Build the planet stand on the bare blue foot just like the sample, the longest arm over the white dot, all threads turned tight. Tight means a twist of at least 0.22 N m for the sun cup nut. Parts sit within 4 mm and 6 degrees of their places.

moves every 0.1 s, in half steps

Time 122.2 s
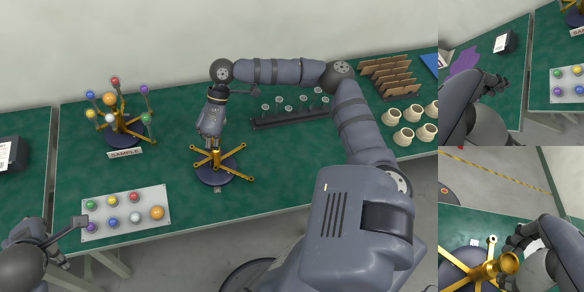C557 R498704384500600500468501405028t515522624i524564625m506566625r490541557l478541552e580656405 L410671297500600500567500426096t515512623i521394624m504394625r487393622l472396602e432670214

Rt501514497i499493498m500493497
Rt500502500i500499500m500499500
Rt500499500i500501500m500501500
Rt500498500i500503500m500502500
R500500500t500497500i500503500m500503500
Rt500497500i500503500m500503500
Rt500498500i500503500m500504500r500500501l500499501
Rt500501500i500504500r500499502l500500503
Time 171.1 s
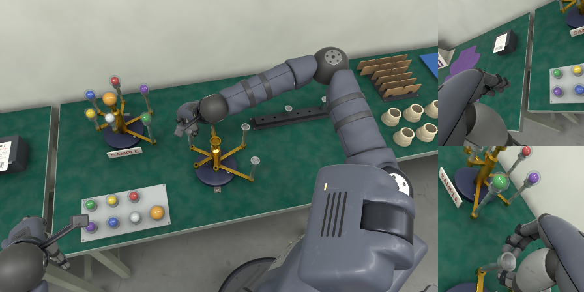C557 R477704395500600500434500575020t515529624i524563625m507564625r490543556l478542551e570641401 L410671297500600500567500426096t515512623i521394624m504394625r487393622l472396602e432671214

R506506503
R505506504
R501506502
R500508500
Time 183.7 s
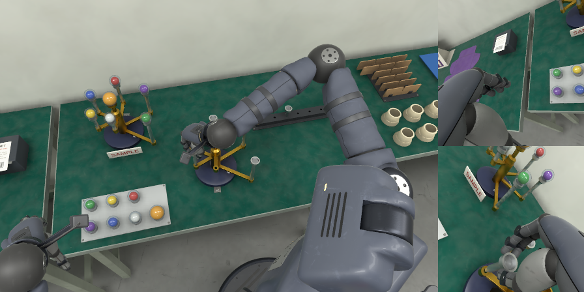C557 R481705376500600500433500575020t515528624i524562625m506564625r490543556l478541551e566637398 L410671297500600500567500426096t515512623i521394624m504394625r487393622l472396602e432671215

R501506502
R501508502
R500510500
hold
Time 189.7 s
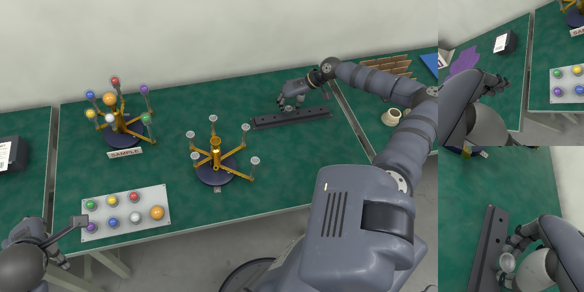C557 R566732441500600500400500506023t515526625i524564626m506562626r490540566l479539560e642662388 L410671297500600500567500426096t515512623i521394624m504394625r487393622l472396602e432670214

Rt501517495i499493498m500495497r500500497l501500497
Rt501515496l501500497
Ri499492498m499493497r500500497l501500497
Rt501515496m499492497r500500497
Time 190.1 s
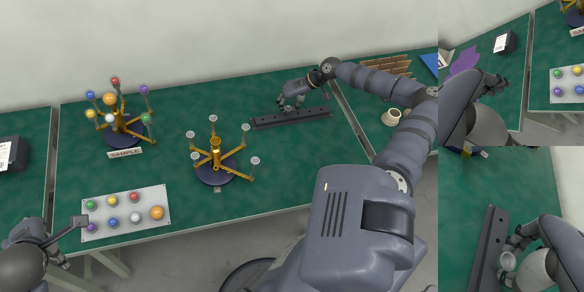C557 R566732441500600500400500506020t515528624i524564625m506563625r491540563l479539556e642662388 L410671297500600500567500426096t515512623i521394624m504394625r487393622l472396602e432670214

R502496499i499491498r500500497l500500498
R501474497r500500497l500500498
R497448495t501516495l500500498
R491426473t501517495r499501497l500501498
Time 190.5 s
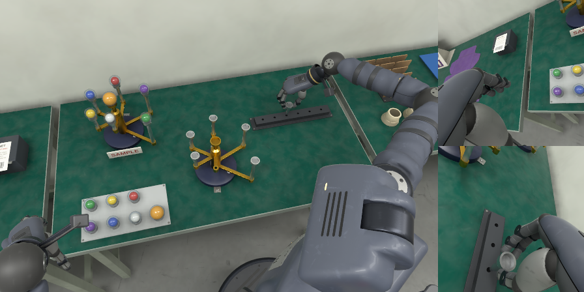C557 R566725440500600500400500506020t515528624i524563626m506563625r491540559l479539553e644662386 L410671297500600500567500426096t515512623i521394624m504394625r487393622l472396602e432670214

R482416448i498491497
R472418429t502518495m500492497l500501499
R463426416t502520494i498490496m500491496r500501499l500501499
R454434411
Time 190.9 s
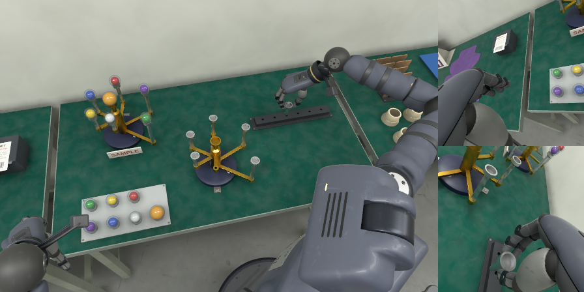C557 R560709426500600501400500506020t515528624i524563625m506563625r490541557l479541552e649662382 L410671297500600500567500426096t515512623i521394624m504394625r487393622l472396602e432670214

R446442409497500499500r500502499l500501499
R437450409
R431456410
R425464412e463472533 Le498500501
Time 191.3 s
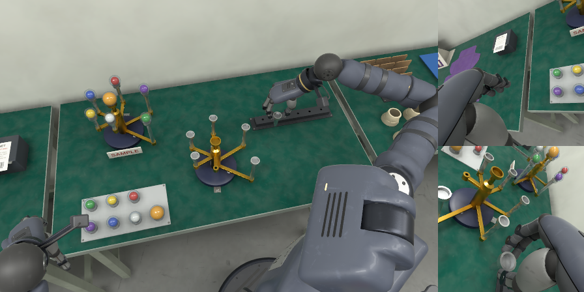C557 R545696403501600500400500506019t515528624i524563625m506563625r490542556l478542551e646660384 L410671297500600500567500426096t515512623i521394624m504394625r487393622l472396602e432670214

R421472413e450462539
R415478418e435456545
R409486421e417450548
R403494426e400448547
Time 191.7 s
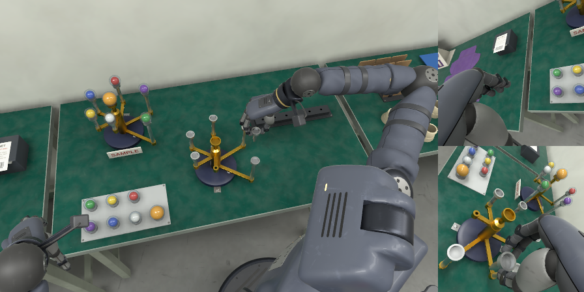C557 R525692385501600500400501506019t515528624i524563625m506563625r490542556l478542551e631650394 L410671297500600500567500426096t515512623i521394624m504394625r487393622l472396602e432671215

R400502432e389450542
R398514438e378458534
R400522446e378470525
R418530464e400486516
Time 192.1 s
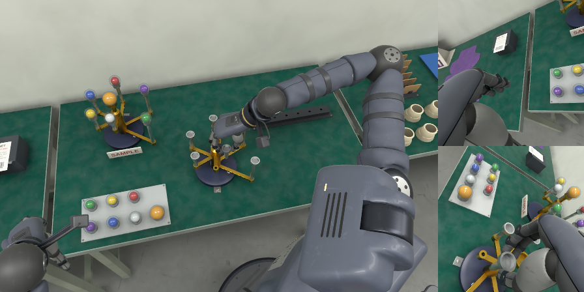C557 R503696372501600500400501505019t515528624i524563625m506563625r490542556l478542551e604640402 L410671297500600500567500426096t515512623i521394624m504394625r487393622l472396602e432671215

R442534480
R471538492
R495538498
R503522501
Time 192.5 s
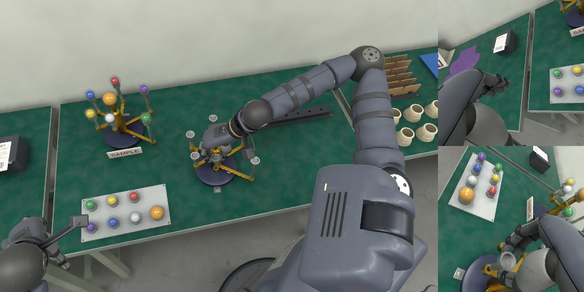C557 R498704370501600500400501506019t515528624i524563625m506563625r490542556l478542551e594642404 L410671297500600500567500426096t515512623i521394624m504394625r487393622l472396602e432671215

R501506502
hold
hold
hold
hold
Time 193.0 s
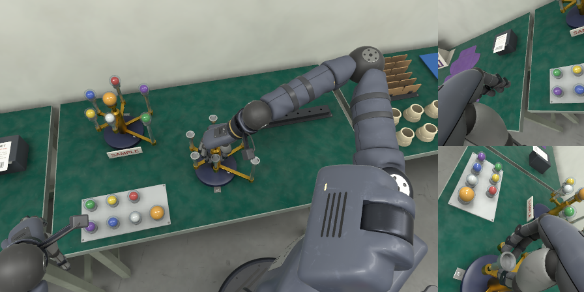C557 R498704370500600500400500506019t515528624i524563625m506563625r490542556l478542551e594643404 L410671297500600500567500426096t515512623i521394624m504394625r487393622l472396602e432671215

R503502501
R502506499
R500506500
R500506500
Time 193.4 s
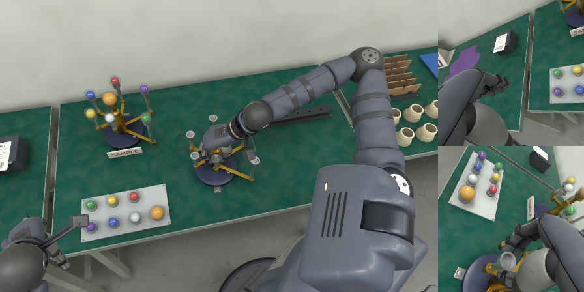C557 R498705370500600500400500506019t515528624i524563625m506563625r490542556l478542551e594643404 L410671297500600500567500426096t515512623i521394624m504394625r487393622l472396602e432671215

R500508500
R500508500
R500506500
hold
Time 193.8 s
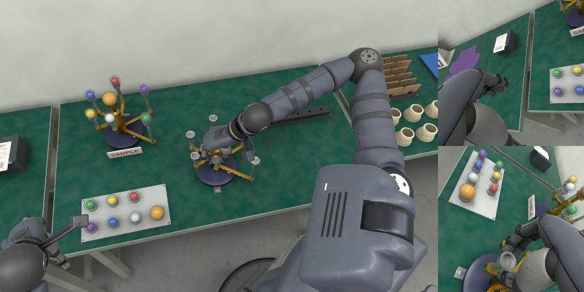C557 R498706370500600500400500506019t515528624i524563625m506563625r490542556l478542551e594644404 L410671297500600500567500426096t515512623i521394624m504394625r487393622l472396602e432671215

hold
Rt503520494
hold
R502508499
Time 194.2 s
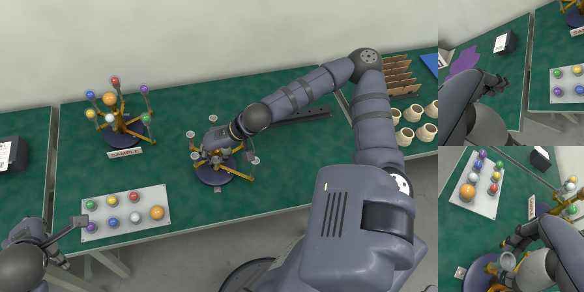C557 R498707370500600500400500506019t516528624i524563625m506563625r490542556l478542551e594644404 L410671297500600500567500426096t515512623i521394624m504394625r487393622l472396602e432671215

R502516499t502515496i499492498m500494498
R500512500t500505499i499497499m500498499
R500504500t500499500i500501500m500501500
Rt500498500i500502500m500502500
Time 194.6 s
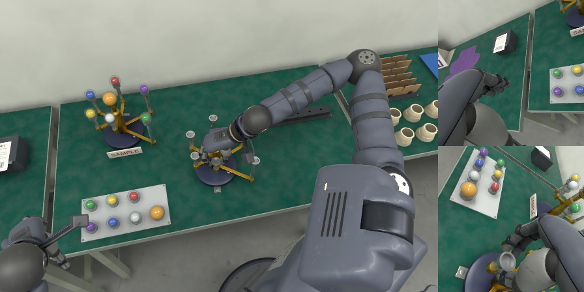C557 R498709370500600500400500506022t516527625i524564625m506563625r490542556l478542551e593645404 L410671297500600500567500426096t515512623i521394624m504394625r487393622l472396602e432671215

Rt500497500i500503500m500503500
Rt500496500i500504500m500504500
Rt499495500i500506500m500508500r500500503l500498504
Ri500505500r500499504l500499503
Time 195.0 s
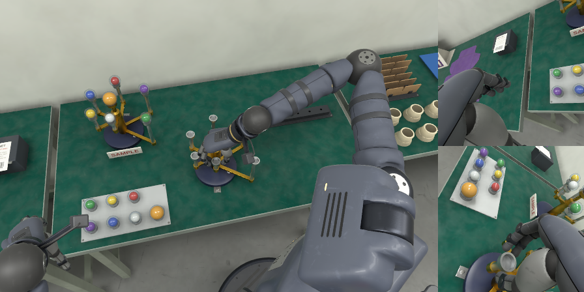C557 R498709370500600500400500506031t516523624i524569625m506569625r490542557l478541552e593645404 L410671297500600500567500426096t515512623i521394624m504394625r487393622l472396602e432671215

Rr500498507l501498506
Ri500502500
Rr500500503l500500503
Rr500500502l500500502
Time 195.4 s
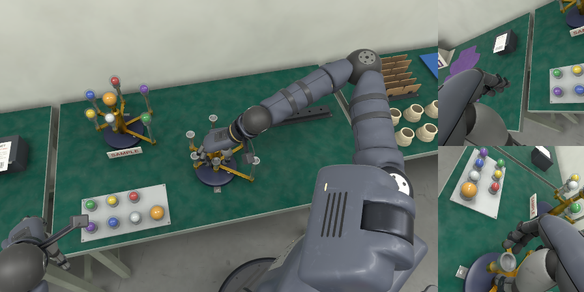C557 R498709370500600500400500506037t515521624i524573625m506573625r490541564l479539557e593645404 L410671297500600500567500426096t515512623i521394624m504394625r487393622l472396602e432671215

Rr500500502l500500502
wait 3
Li501500500r500508501l500501501
Li502500500m501500500r500538496l502520507
Li502500500m502500500r502563471l505552498
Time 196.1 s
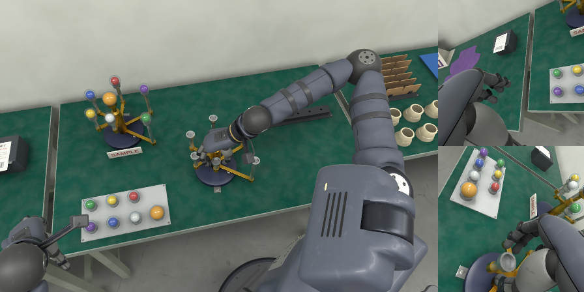C557 R498709370500600500400500506037t515521624i524573625m506573625r490541565l478539559e593645404 L410671297500600500567500426096t515512623i522395624m505394625r487421621l473409608e432671215

Lr502552450l507562471
Lr502525452l505540452
Lr501504474
Ll500499483
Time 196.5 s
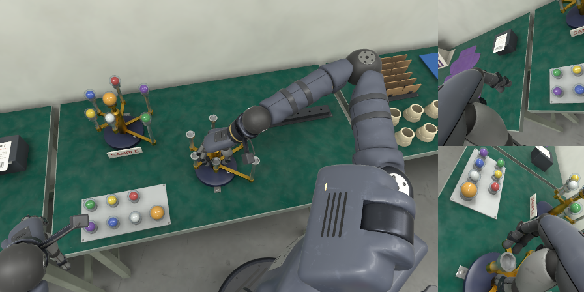C557 R498709370500600500400500506037t515521624i524573625m506573625r490541565l478539559e593645404 L410671297500600500567500426096t515512623i523394624m506394625r490460569l479462565e432671215

Ll501500498
R501484502 L497502508t500492501i500511501m500508500r500500499l500499498
R502456504 L494506523t500488501i500515501m500512500
R515432515e531468491 L487526545t500487501i501513500m500512500
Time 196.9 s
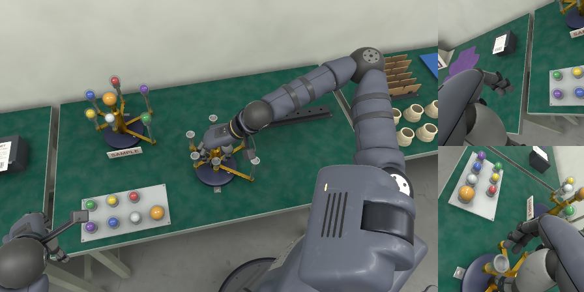C557 R498702371500600500400500506037t515521624i524573625m506573625r490541566l478539559e594644404 L409673301500600500567500426082t515503624i523408625m506403625r490460566l478461560e431672217

R534422536e561470487 L480556566t500488500i501511500m500512500
R557428554 L479578581t500487500i500512500m500512500
R579446565 L479586585t500488500i500511500m500512500
R594466568 L478590583t500495500i500505500m500505500
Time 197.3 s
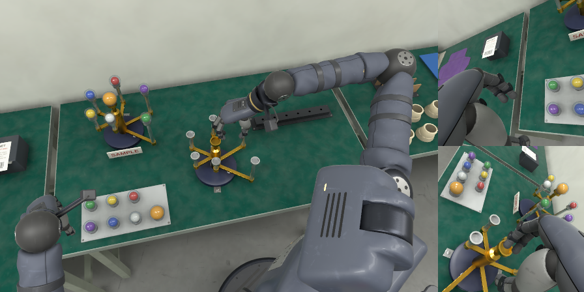C557 R513688383500600500400500506038t515521624i524573625m506573625r490541566l478539559e612642400 L404690318501600500567499426054t515488624i524421625m506418625r490460566l478461560e428680229

R604482566 L477594582t500497500i500502500m500505500
R609494558 L476596580t500497500m500504500e503540555
R612502550 L476596580i500503500m500502500e506538555
R615508544 L477596577t501486498i499508499m500507498r500499498l501500498e510538558
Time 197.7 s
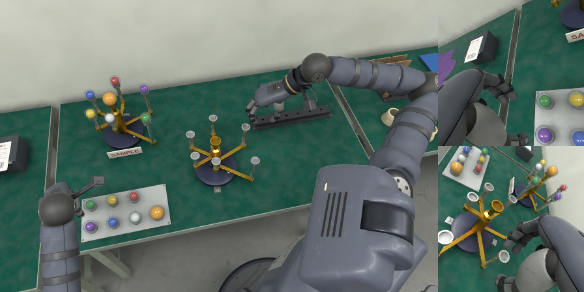C557 R534687394500600500400500506038t515521624i524573625m506573625r490541566l478539559e636653391 L399708334501600500567499426049t515485624i524422625m506421625r490460566l478461560e429689242

R617512539 L480598574501502502500t500496500i500502500m500503500r500500499l501500500
R618516529 L482588561t500502500i500497500m501499500r500500501
R621520521 L487570540r500500501
R620524510e562566416 L493544522m500498500
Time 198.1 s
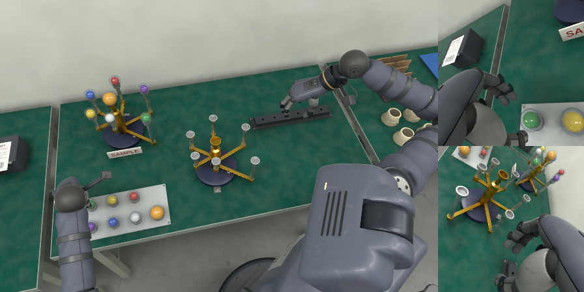C557 R564691401499600500400499506038t515521624i524573625m506573625r490541566l478539559e655665375 L396729348501600499566499425046t515483624i524423625m507422625r490460566l479461560e432696253

R620528501e552568413 L497518506
R602532497e537556423
R571532495
R538524496
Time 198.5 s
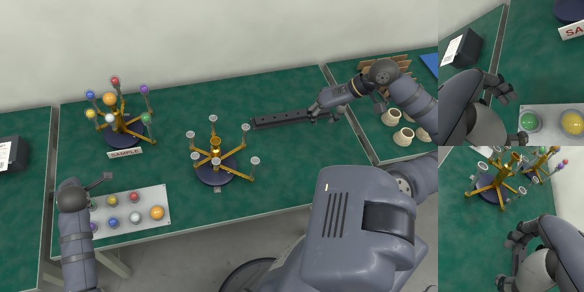C557 R583698400499600500400499506038t515521624i524573625m506573625r490541566l478539559e664678357 L395729348500600500566500425047t515484624i524422625m506422625r490460566l479461560e432698254

R512512498
hold
R500500500
hold
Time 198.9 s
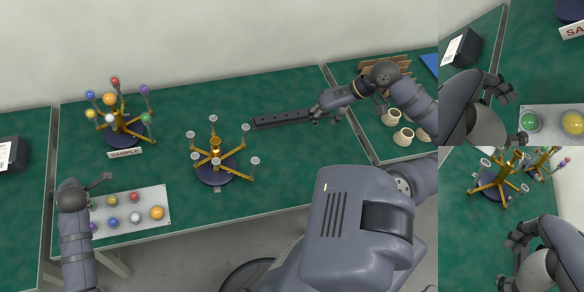C557 R584698400500600500400500506038t515521624i524573625m506573625r490541566l478539559e665679356 L395730348500600500566500425047t515484624i524422625m506422625r490460566l479461560e432698254

L502512499
L502538499
L500552500t500495500i500505500m500504500
L499548498
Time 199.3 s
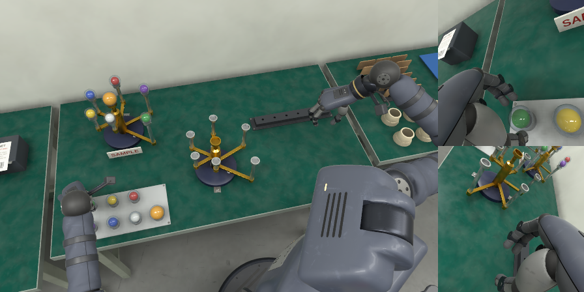C557 R584698400500600500400500506038t515521624i524573625m506573625r490541566l478539559e665679356 L395736348500600500566500425045t515483624i524423625m506423625r490460566l479461560e434700253

L499534498t500495500i500505500m500504500
L502516499t500496500i500505500m500504500
Lt500501500i500504500m500504500
Li500499500m500504500
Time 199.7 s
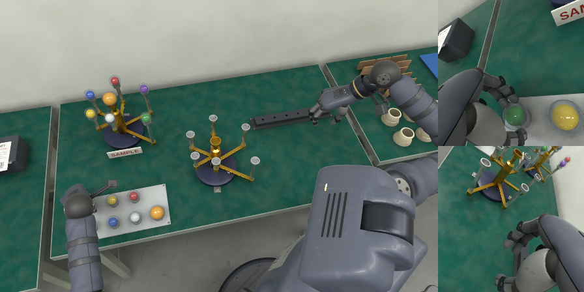C557 R584698400500600500400500506038t515521624i524573625m506573625r490541566l478539559e665679356 L395741348500600500566500425037t515480624i524429625m506429625r490460566l479461560e434702253

Lt500499500i500501500m500499500
Lt500494500i500503500m500501500r500500499l500500499
Lt501490499i500505499m500503499r500500497l500500497
Lt501493499i500504499m500503499
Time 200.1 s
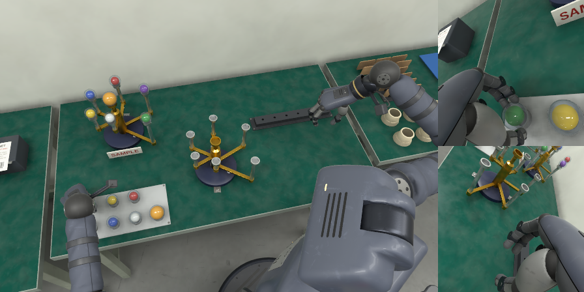C557 R584698400500600500400500506038t515521624i524573625m506573625r490541566l478539559e665679356 L396741348500600500566500425035t515479625i524429625m506429625r490460564l479461558e434702253

Lt501493499i499504499m500503499r500500497l500500497
L503486501r500500497
L507460501t501492498i499504499r500500497l501499498
L525434505m500503499r500500497l501499498
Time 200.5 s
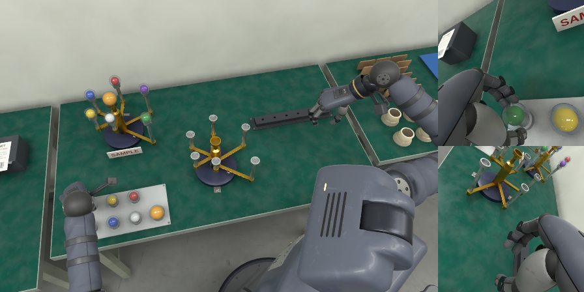C557 R584698400500600500400500506038t515521624i524573625m506573625r490541566l478539559e665679356 L397735348500600500566500425035t515479624i524429625m506429625r490460561l479460555e434701253

L556420509500504500500t501491498i500506499m500504499r500500497l500499498e488476504
L582420514500508500500t501490498m500505499l500500498e490478507
L596426516500512500500t501489498i499507499m500506499r500499498l500500498e495484516
L604434518499514498500t501488498l500499498e497488524
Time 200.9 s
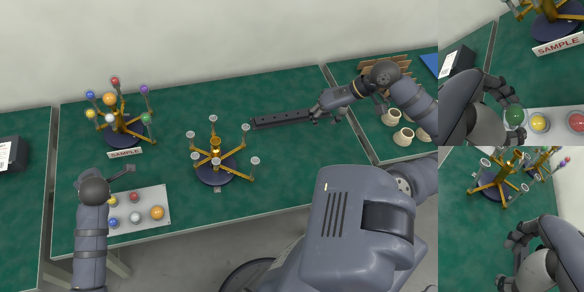C557 R584698400500600500400500506038t515521624i524573625m506573625r490541566l478539559e665678356 L415718351500600500561501421034t515478624i524429625m506430625r490460558l479459552e432697255

L607440519499516498500r500499499
L612446521499516498500r499499499
L615452522499514498500
L614456520500514500500
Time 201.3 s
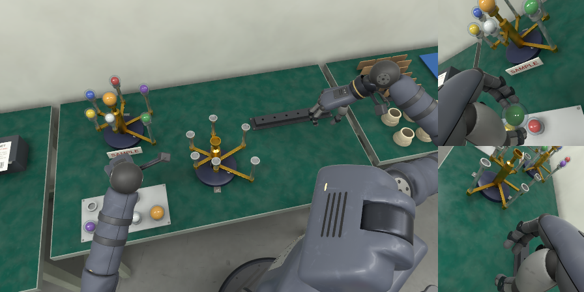C557 R584698400500600500400500506038t515521624i524573625m506573625r490541566l478539559e665678356 L440707356500600500552500414034t515478624i524429625m506430625r490459557l478458551e433695264

L616460519500516500500r500498499
L618464520499516498500
L619468522499516498500
L619472522500516500500e522478572
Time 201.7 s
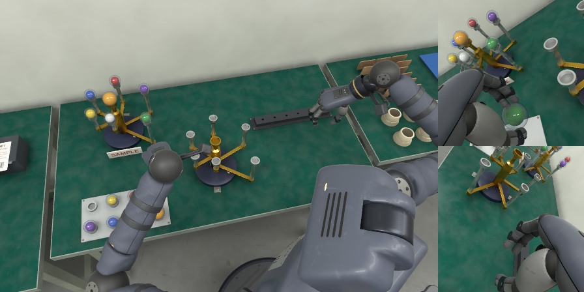C557 R584698400500600500400500506038t515521624i524573625m506573625r490541566l478539559e665678356 L467699360500600500541500409034t515478624i524429625m506430625r490457556l478458551e437694279

L619476522500514500500e519458571
L620480519500514500500e518444570
L620484519499516498500e521436568
L621490521499516498500e529430568
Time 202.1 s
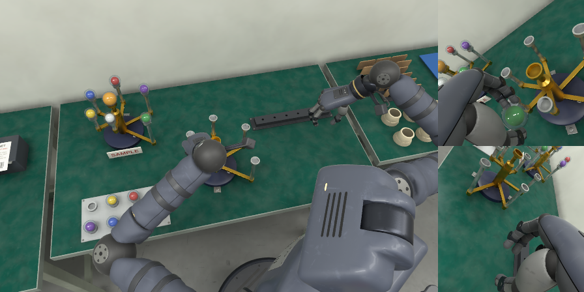C557 R584698400500600500400500506038t515521624i524573625m506573625r490541566l478539559e665678356 L493695365500600500530500405034t515478624i524429625m506430625r490457556l478458551e441682294

L622494522502514499500e535418568
L621502521502512499500e542416564
L618510520499512498500e562448567
L601516517499508498500e564486559
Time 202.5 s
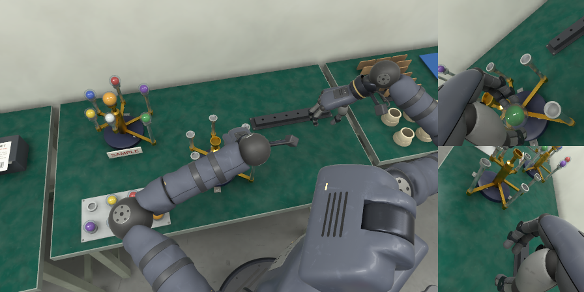C557 R584698400500600500400500506038t515521624i524573625m506573625r490541566l478539559e665678356 L517696369499600500522500402034t515478624i524429625m506430625r490457556l478458551e452666310

L574522512e544486538
L542526507502502499500e524470519
L516530501e505472504
L501524497t500494499i500503499m500503499e496486497
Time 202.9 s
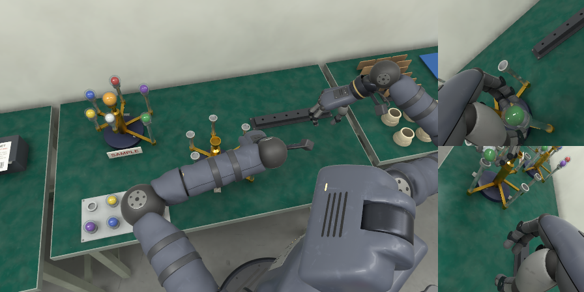C557 R584698400500600500400500506038t515521624i524573625m506573625r490541566l478539559e665679356 L528703371500600500520500402034t515478624i524429625m506430625r490457556l478458551e458662315

L497510499t499500500i500501500m500501500e496494497
Lt500501500i500498500m500498500e496496497
Lt500502500i500497500m500497500
Lt500503500i500496500m500496500
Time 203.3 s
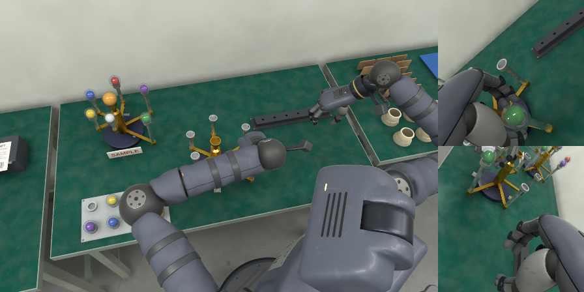C557 R584699400500600500400500506038t515521624i524573625m506573625r490541566l478539559e665679356 L528704371500600500520500402038t515480624i524427625m506428626r490457556l478458551e458661315

Lt500505500i500495500m500494500r500501502l500501501
Lt500503500r500500504l500502504
Lr500501504l500501503
Lr500503504l501501505
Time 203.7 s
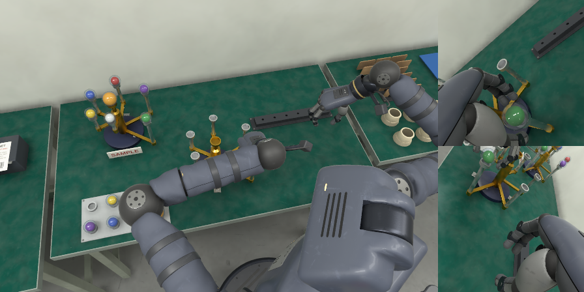C557 R584698400500600500400500506038t515521624i524573625m506573625r490541566l478539559e665679356 L528704371500600500520500402047t515484624i524423625m506422626r490458560l478460554e458660315

Lr500502504l501501504
Lr500501505l501501504
hold
hold
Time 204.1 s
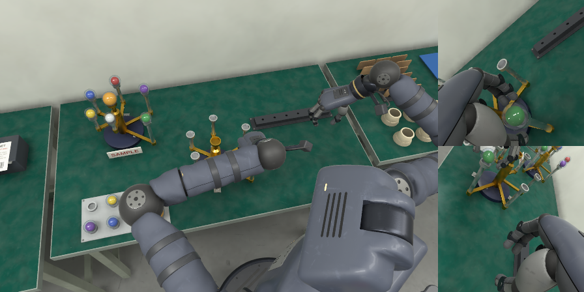C557 R584698400500600500400500506038t515521624i524573625m506573625r490541566l478539559e665679356 L528704371500600500520500402047t515484624i524423625m506422626r490460565l479461559e458661315

L500474500r500500501e499472498
L497450499e498458496
L486446494
L467458488
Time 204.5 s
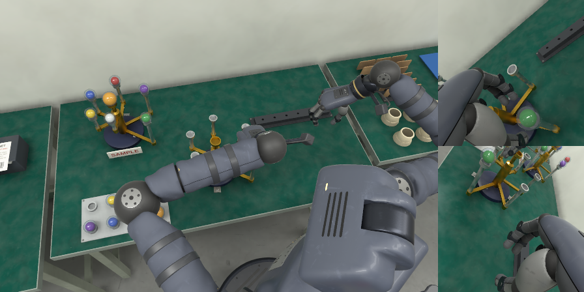C557 R584698400500600500400500506038t515521624i524573625m506573625r490541566l478539559e665678356 L526694370500600500520500402047t515484624i524423625m506422626r490460566l479461559e457654314

L433476479500504500500
L404492471500508500500
L389506465500512500500
L389514463499514498500
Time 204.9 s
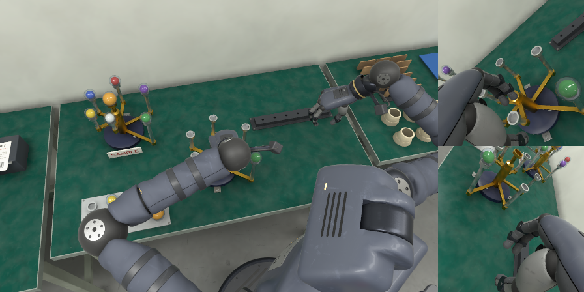C557 R584698400500600500400500506038t515521624i524573625m506573625r490541566l478539559e665679356 L505693363500600501513501401047t515484624i524423625m506422626r490460566l479461559e442656299

L389522463497514499500e431524392
L389526465498514501500e439522385
L391528464500514500500
L391530464500514500500
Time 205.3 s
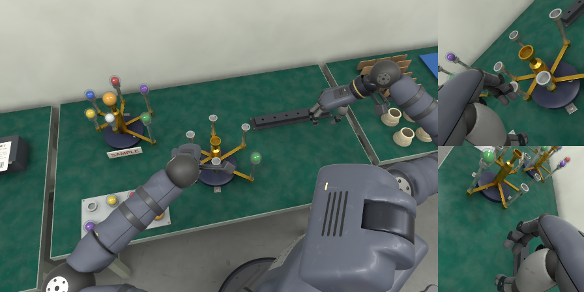C557 R584698400500600500400500506038t515521624i524573625m506573625r490541566l478539559e665678356 L483698356500600500504500400047t515484624i524423625m506422626r490460566l479461559e428662274

L389530465500516500500
L390530467500516500500
L392532466501514502500
L392534466501514502500
